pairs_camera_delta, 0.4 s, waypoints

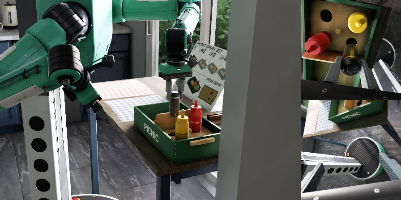R -159 -1 1018, 17 38 91, 55 73 -41, 110. L 88 -14 1328, -1 94 34, -92 13 -38, 35. Base. Camera 630, 1 -94 -33

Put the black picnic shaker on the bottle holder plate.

R: position x=+0 y=+0 z=+0 | L: position x=-4 y=+24 z=+10 grip=-34 | base forward=+0 left=+0 turn_left=+0.0
